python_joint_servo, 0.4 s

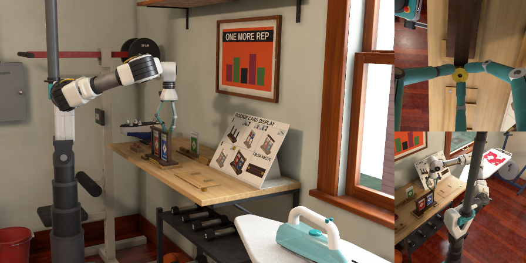R joints 115 39 -102 118 109 -85 90, 499 -103 186, 0 0 -100, 97 -24 0, 17, tips 0 -15 198, 13 6 199, -13 9 199. Torso joints 436. Base. Camera -13 -2207 590, 29 94 -19, 96 -30 1
arm.servo_j([2.012, 0.681, -1.786, 2.057, 1.895, -1.477, 1.565])
arm.gripper.move(0.017)
arm.move_thumb(0.000, -0.015, 0.198)
arm.move_index(0.013, 0.006, 0.199)
arm.move_middle(-0.013, 0.009, 0.199)
torso.move(0.436)
base.move(0.000, 0.000, 0.000)

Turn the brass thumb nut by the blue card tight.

arm.servo_j([2.017, 0.686, -1.790, 2.065, 1.889, -1.475, 1.598])
arm.gripper.move(0.003)
arm.move_thumb(0.000, 0.000, 0.193)
arm.move_index(-0.017, 0.003, 0.187)
arm.move_middle(0.007, -0.012, 0.188)
